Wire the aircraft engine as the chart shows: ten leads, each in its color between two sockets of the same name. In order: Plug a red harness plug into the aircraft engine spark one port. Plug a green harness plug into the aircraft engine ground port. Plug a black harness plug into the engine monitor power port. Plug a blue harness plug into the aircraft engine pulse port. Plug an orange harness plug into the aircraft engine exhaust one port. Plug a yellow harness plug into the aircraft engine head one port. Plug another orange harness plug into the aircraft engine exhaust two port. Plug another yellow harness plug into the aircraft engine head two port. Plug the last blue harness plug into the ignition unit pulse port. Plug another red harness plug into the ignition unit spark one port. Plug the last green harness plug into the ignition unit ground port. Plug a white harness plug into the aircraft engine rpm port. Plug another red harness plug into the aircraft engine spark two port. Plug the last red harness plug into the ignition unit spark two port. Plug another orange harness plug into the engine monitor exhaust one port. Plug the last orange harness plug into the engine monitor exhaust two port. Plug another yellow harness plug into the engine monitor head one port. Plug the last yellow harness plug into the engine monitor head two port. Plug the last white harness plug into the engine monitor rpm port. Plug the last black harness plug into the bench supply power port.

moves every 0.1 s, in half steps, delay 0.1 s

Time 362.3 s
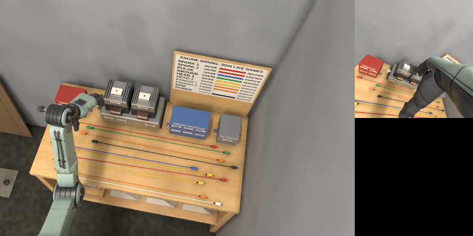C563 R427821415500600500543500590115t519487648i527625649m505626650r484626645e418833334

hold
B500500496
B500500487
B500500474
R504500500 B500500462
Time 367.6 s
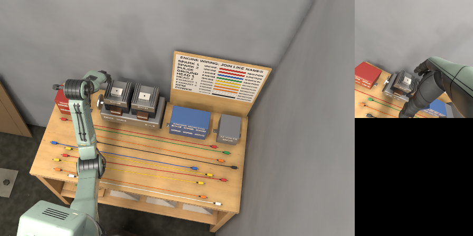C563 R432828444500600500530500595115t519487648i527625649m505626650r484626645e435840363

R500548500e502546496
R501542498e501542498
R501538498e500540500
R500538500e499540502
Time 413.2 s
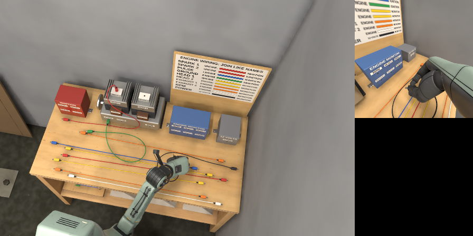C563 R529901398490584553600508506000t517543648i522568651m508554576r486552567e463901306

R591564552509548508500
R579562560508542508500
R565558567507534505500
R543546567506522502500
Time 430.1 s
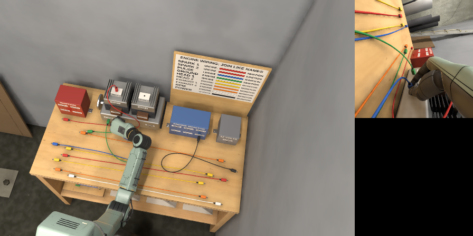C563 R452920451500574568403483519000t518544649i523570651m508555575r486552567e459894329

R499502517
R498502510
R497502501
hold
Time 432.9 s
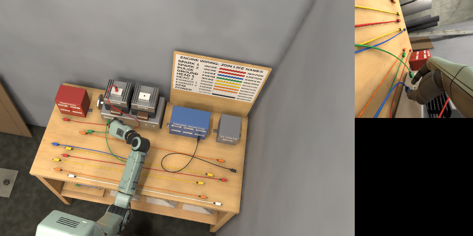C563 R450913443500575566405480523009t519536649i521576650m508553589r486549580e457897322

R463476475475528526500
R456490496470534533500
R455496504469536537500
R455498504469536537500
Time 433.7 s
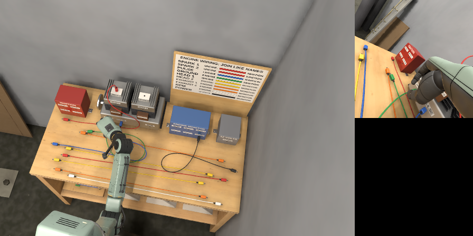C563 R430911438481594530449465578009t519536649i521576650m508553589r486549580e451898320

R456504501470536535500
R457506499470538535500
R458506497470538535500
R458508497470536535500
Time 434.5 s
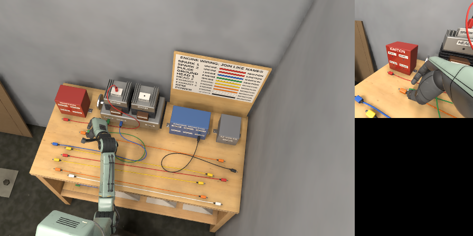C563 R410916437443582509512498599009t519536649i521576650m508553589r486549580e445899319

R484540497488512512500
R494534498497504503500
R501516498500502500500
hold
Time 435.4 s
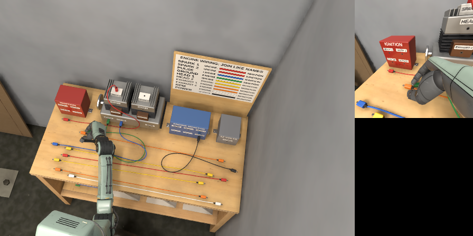C563 R407923437439579509519504598009t519536649i521576650m508553589r486549580e444899319

R478526521500502500500
R485530515
R495524507500502500500
R500518500
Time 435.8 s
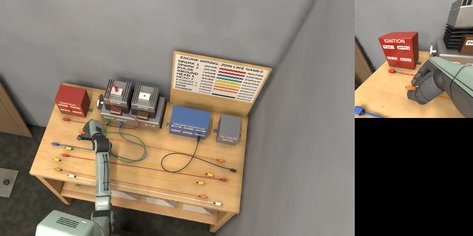C563 R403928441439579509520504598009t519536649i521576650m508553589r486549580e443898321

hold
hold
R500506500t500502500i500497500
R500504500t500505500i500494500
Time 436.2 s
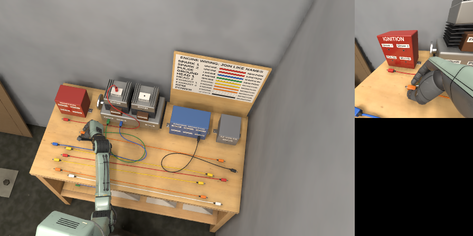C563 R403929441439579510520503598009t519536649i521575650m508553589r486549580e443898320

hold
R499504497t500505500i501493500
Rt500500499i501496500
Rt501513496i502486495m500500499r500500499
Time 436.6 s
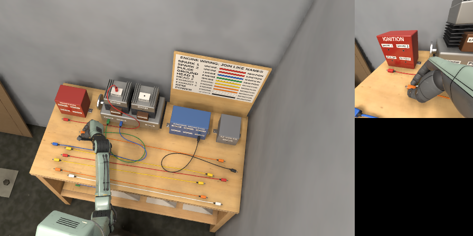C563 R403929441439579510520503598002t520540649i521571651m508553589r486549580e443898320

Rt503526490i505474488m500500496r500500496
R498500499t504536484i506466482
R500482500498504499500m500500496r500500496
R501456498500512500500t504533486i506470485m500500496r500500497
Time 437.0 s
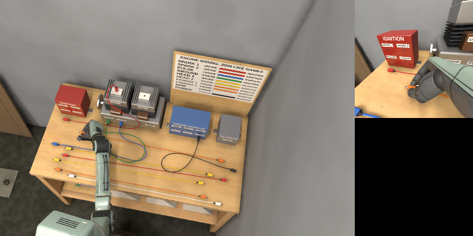C563 R403929441439579509521504598000t519542648i522568650m508553585r486549576e443898321

R501432492499526502500t504526490i504475489m500500496r500500497
R505416485499542502500t506529488i505471486m500500496r500501497
R512404472498552499500t506533486i506468484m500500496r500501497
R517396461497556501500t507535485i507467483r500501497
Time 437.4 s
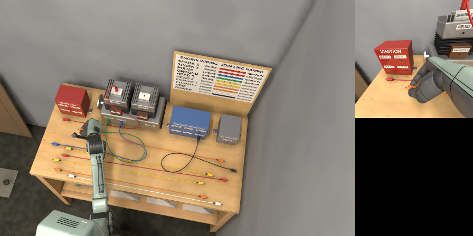C563 R404913439443578524544505590000t518542648i522568650m508553580r486549572e440899317

R524394456499558502500m500500497r500501497
R530400452497558501500t507534485m500501497
R532410455497558501500r500501498
R536424461496558500500
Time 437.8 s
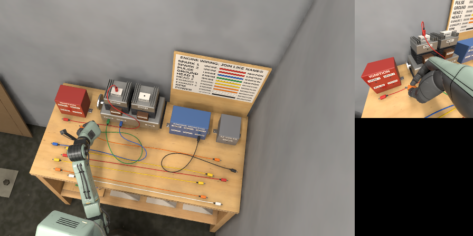C563 R411890430458578546579506562000t518542648i522568650m508554576r486551568e434898318

R541444472496558500500
R545462482496560500500
R551486494496560500500
R556512507497558501500
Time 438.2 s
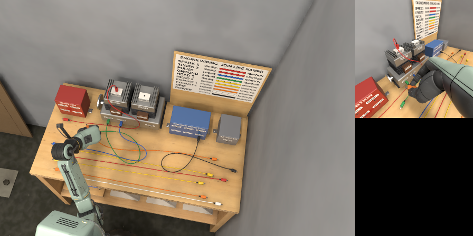C563 R421879425481578559598508521000t518542648i522568650m508554576r486551567e427894326

R562544523498556499500
R563570536496552498500
R558580547497542501500
R549576552498532499500t508534485r500501500
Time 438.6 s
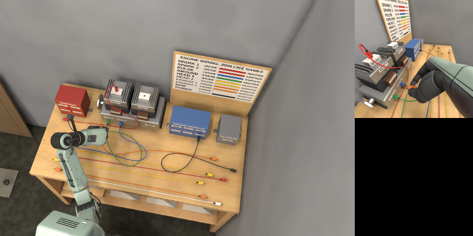C563 R436890431506579561598509480000t518542648i522568650m508554576r486551567e428891332

R534556552498518499500
R518534549500508500500
R509516539
R505504528
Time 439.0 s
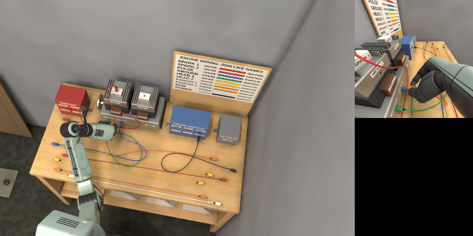C563 R443901442514579559594508467000t519542648i522568650m508554576r486552567e429887339

R504500521
R503498519t507529489i505473488
R502498512t506522493i503480492m500501498r500501499
Rt505516495i502485495m500501499
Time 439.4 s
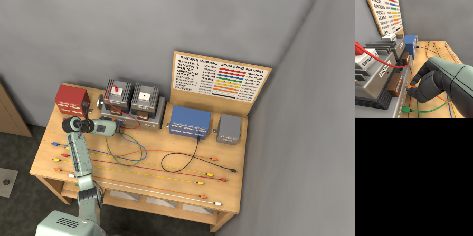C563 R444901447513579559594508468000t520542648i522568650m508554575r486552567e429885342

hold
Rm500499501r500499500
hold
hold
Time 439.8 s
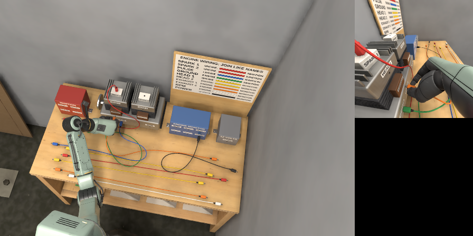C563 R444901447513579559594508468001t522542648i521569651m509554575r486552566e429885342

R501502503500496500500
R504502506502492501500
R506502511
R504500515t501515495i503483493r500500501
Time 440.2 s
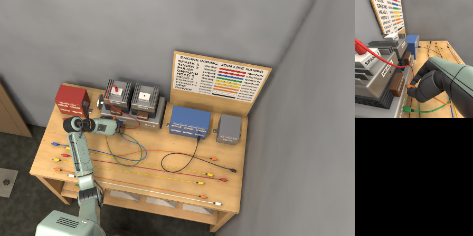C563 R444902448511579560595509471000t522542648i521570651m509554575r486552567e430886342

R502500516500498500500
R503500512
hold
R500500504t502519494i503480493
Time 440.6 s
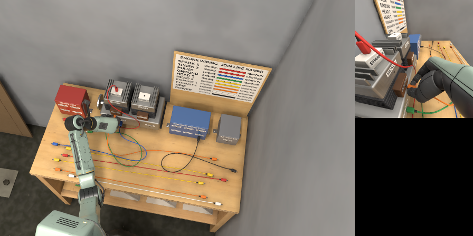C563 R445902451510579560596509472000t521542648i521569650m509554575r486552567e430885343

Rt503522492i504476491
Rt504525490i505473488
Rt504530487i506468484
R503500508t505533485i507465482
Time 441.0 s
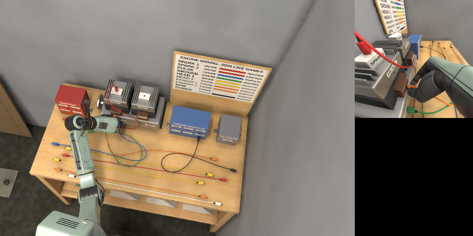C563 R444902451510579560596509472000t521543648i522569650m509554575r486552567e430885343

R503500512
R502500516
R501502518
R503502519503498499500
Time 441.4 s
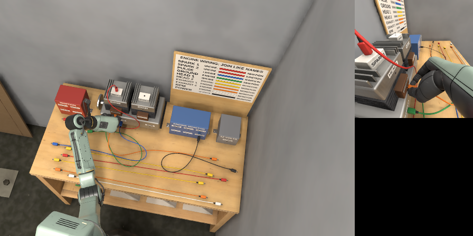C563 R445901452511579560596509472000t519544648i522570650m509554575r486552567e430883345

R503502519
hold
R501502513
R499502506
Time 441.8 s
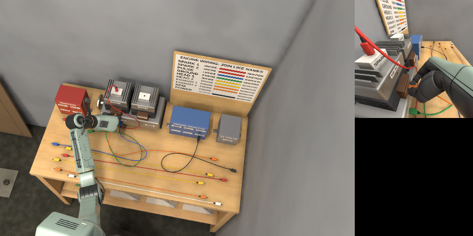C563 R445901453511579561596508472000t518544647i521570650m509554575r486552567e430883345

R498502499
R498502499
hold
hold
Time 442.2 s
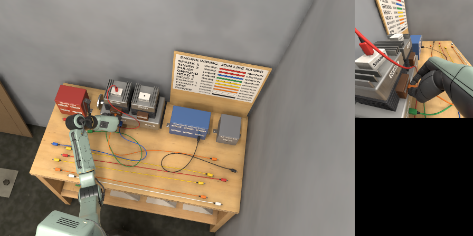C563 R445902452511578561596508473000t519544648i522570650m509554575r486552567e430884344

Rt503517494i503481493
Rt499500500i500499500
Rt500499500i500501500
hold
Rt501500500
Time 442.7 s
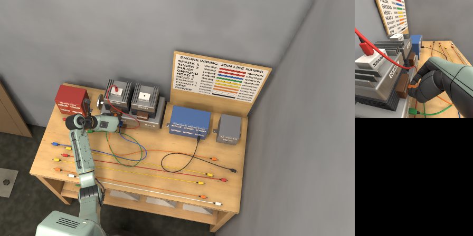C563 R445902453510578561596508473002t519542648i522572651m509554575r486552567e430884344

Rt500499500i500500499
Rt500495500i499504499m500500501r500500501
Rt500494500i499504499m500500502r500498505
Rt500496501m500499508r500499506
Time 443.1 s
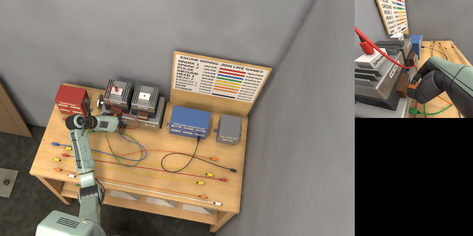C563 R445902453510578561596509473008t519538648i521575650m509554576r486551569e430884344

Rm500497508r500499506
Rm499499508r500499506
Rm499501505r500498505
R498492490i500499501m500501504r500499504
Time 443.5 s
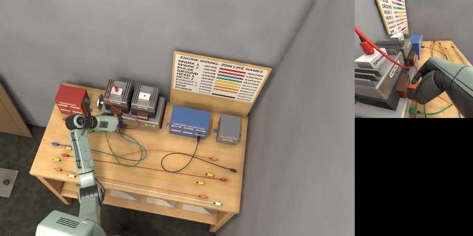C563 R445902453510578561596509473009t519536649i521577650m508552586r486549578e430884344

R495480476r500499502
R490464457500498500500i500499500m500500502
R485448439500494500500
R475440432498484499500
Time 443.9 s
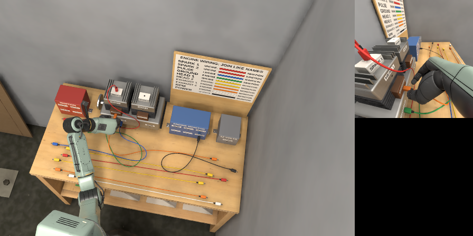C563 R443894444509578562596509475009t519536649i521576650m508552589r486548580e429887339

R461442433498470499500
R454446434500462500500
R446450433501452498500
R439456434501444498500
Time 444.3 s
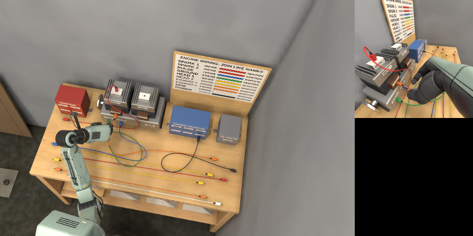C563 R432881429491578562600508504009t519536649i521576650m508552589r486548580e429893328

R439470441501442498500
R438486447501442498500
R438504456501440498500
R441520466500440500500
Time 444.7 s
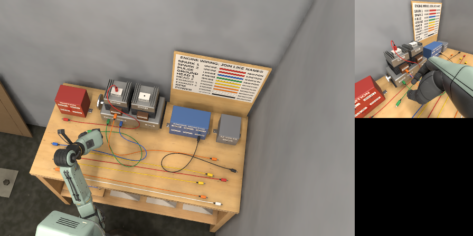C563 R417878416467578553588506546009t519536649i521576650m508552589r486548580e433899317

R443538475500440500500
R442556483502440501500
R442574492502440501500
R446590498502442501500
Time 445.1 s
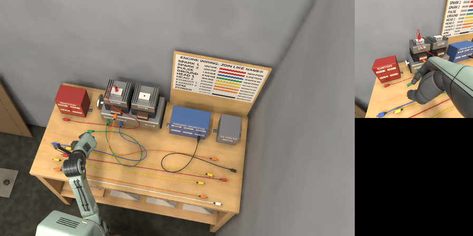C563 R404890411448579533559505581009t519536649i521576650m508552589r486548580e439903305

R449600506502444501500
R454604511502450501500
R467598512502464501500
R479586508502476501500
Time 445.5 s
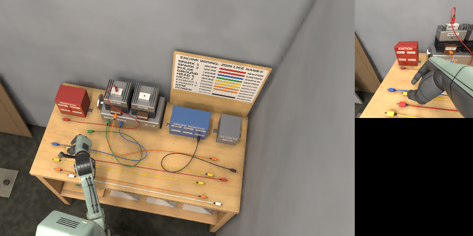C563 R393911412440579513526504596009t519536649i521576650m508552589r486548580e442904299

R489564504501488503500
R497544501499496502500
R500522500
hold
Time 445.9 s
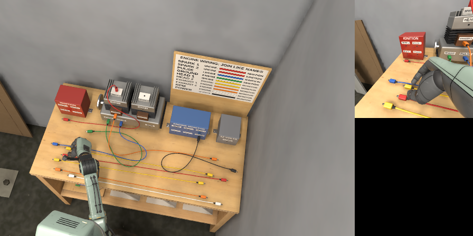C563 R392922413439578509520505598009t519536649i521576650m508552589r486548580e443904297

hold
R497502501
R488510512503502499500
R478518525
R476526525500504500500
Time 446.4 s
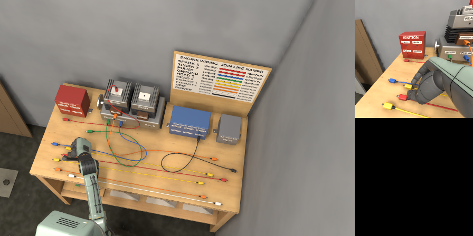C563 R390923415439579510521504598009t519536649i521576650m508552589r486548580e442904299

R480530520
R489528510
R498520504
R501512498
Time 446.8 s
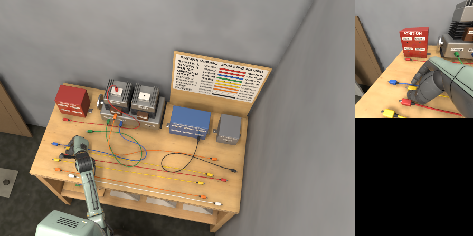C563 R386929418439579511522504597009t519536649i521576650m508552589r486548580e441903301

R501508498
hold
hold
R501506498t500504500i500498501
R500504500t499506500i500496501
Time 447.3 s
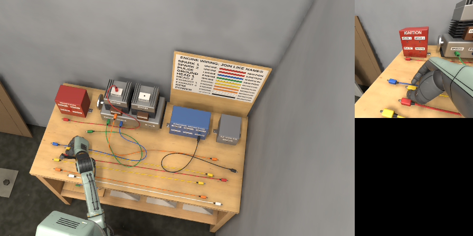C563 R387929418439578511522504597009t520536649i521575650m508552589r486548580e442903301

Ri500495500
Rt500506500i501493500
Rt500506499i501492499
R499506497t501509498i502489497
